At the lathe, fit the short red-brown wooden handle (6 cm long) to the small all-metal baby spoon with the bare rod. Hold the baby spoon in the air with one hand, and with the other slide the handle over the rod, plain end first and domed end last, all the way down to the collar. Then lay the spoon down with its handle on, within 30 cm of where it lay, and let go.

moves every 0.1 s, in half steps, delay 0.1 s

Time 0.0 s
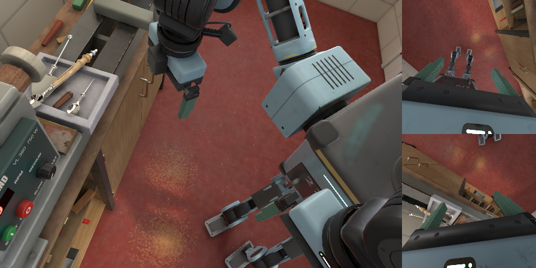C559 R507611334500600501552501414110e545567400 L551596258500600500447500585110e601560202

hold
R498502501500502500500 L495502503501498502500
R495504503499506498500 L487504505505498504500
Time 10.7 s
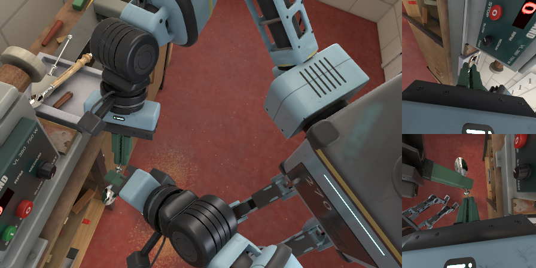C559 R488624300500592461401506514002e534560382 L485625291436560547442422521005e578589214

hold
hold
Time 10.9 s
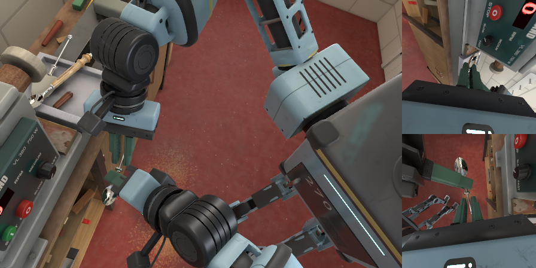C559 R488624300500592461401506514018e535560382 L485625291436561547442422522005e578589214

L500500500
R500496504
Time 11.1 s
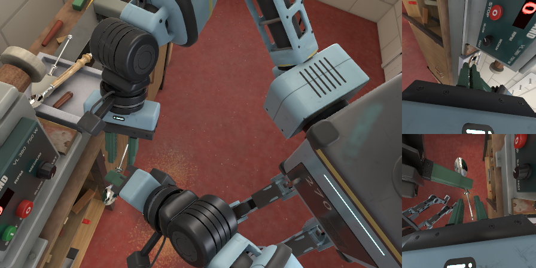C559 R488624300500592461401506514024e534560382 L485625291436561547442422522005e578589214

R501490509
R500482519
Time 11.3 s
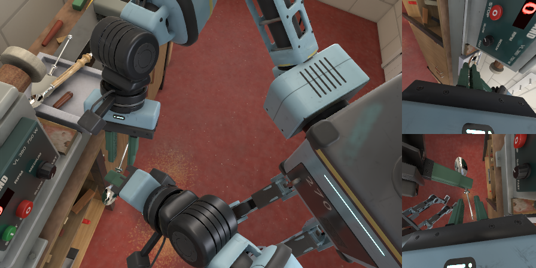C559 R488624301500592461401506514024e535560383 L485625291436561547442422522005e578589214

R498472532498502501500
R486480548497506502500
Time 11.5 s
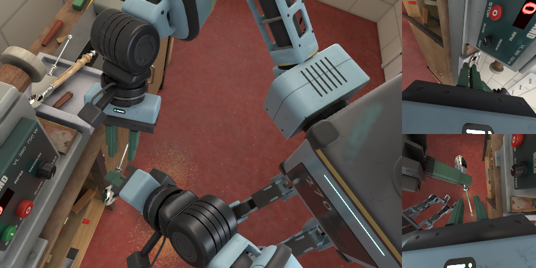C559 R488620304499592460401506515024e537561386 L485625291436561547442422522005e578589214

R468502560493510504500
R456524570491512505509
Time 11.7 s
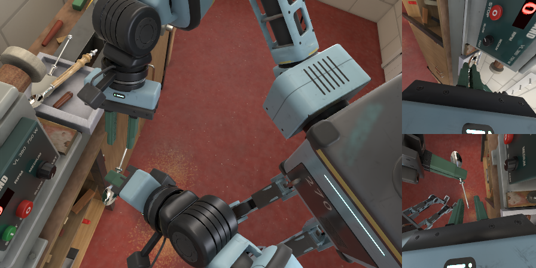C559 R486620309497591459402505517024e538562388 L485625291436561547442422522005e578589214

R448534577490514506500
R444538579488516507500
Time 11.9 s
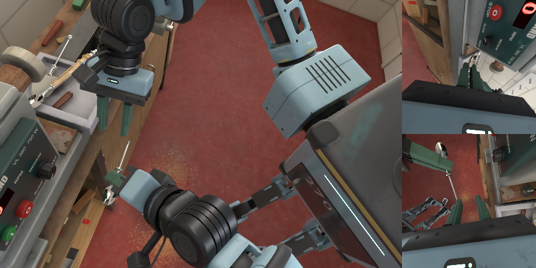C559 R481623317494590456402504522033e538566394 L485625291436561547442422522005e578589214

R443538580488518507500
R443538580488518507500
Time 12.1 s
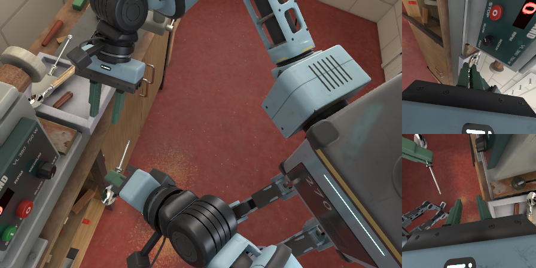C559 R475627325488587452404502528033e539573401 L485625291436561547442422522005e578589214

R444538579490516506500
R446538581490516506500
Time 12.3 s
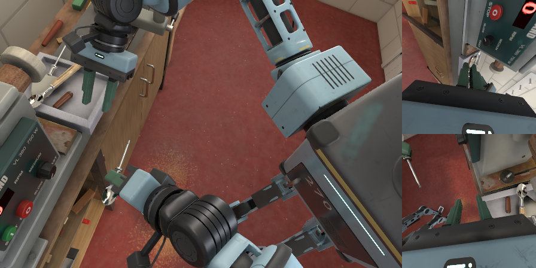C559 R469631334483584449406501534033e541580407 L485625291436561547442422522005e578589214

R444538582490516506500e510556529
R446536578490516506500e508546521
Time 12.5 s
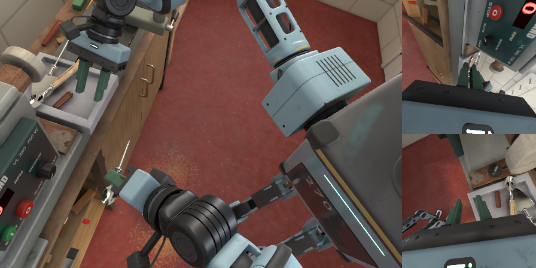C559 R463635343478582447408501539033e542588411 L485625291436561547442422522005e578589214

R449532572490516506500e507538517
R456528559491514505500
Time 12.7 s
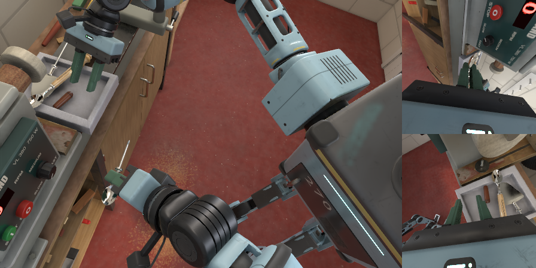C559 R457639352473579445410501544033e542593413 L485625291436561547442422522005e578589214

R463528547493510504500
R474524527496506505500
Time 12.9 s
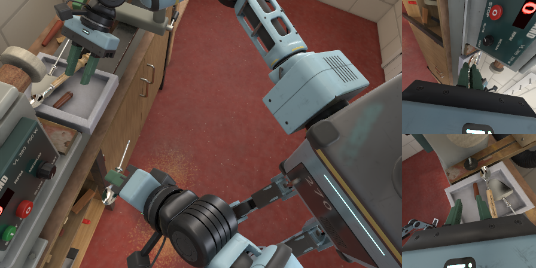C559 R452643359469576443413501549033e542598415 L485625291436561547442422522005e578589214

R483518507499504503500
R494512497
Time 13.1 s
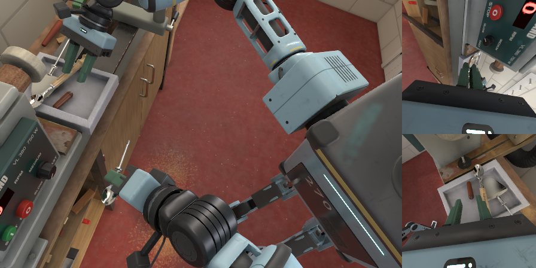C559 R450645360467575443413500550033e542599415 L485625291436561547442422522005e578589214

hold
hold
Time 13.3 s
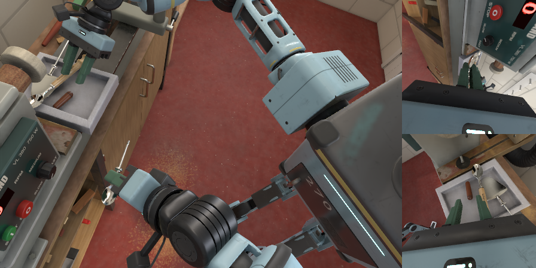C559 R450646360467576444414500550033e542601414 L485625291436561547442422522005e578589214

R500500500
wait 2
R497506495500500500490
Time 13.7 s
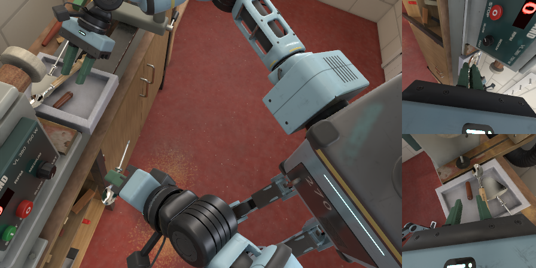C559 R450646360467576444414500550033e541601414 L485625291436561547442422522005e578589214

R495510491
R493516488502500499500
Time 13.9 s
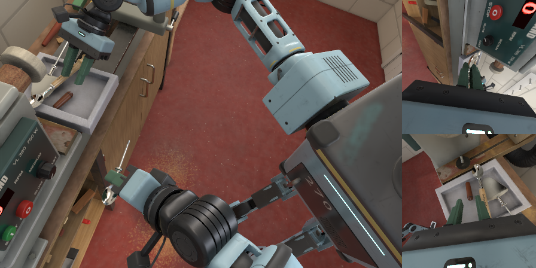C559 R450647359467576444414500550023e541602414 L485625291436561547442422522005e578589214

R492518486e484528493
R491522484e483518491
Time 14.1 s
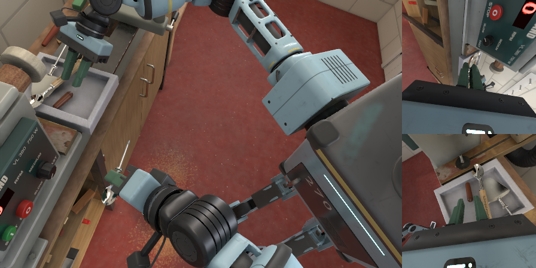C559 R449648358467576444414500550023e540604414 L485625291436561547442422522005e578589214

R488524484502502499500e484496489
R487528482e484472484
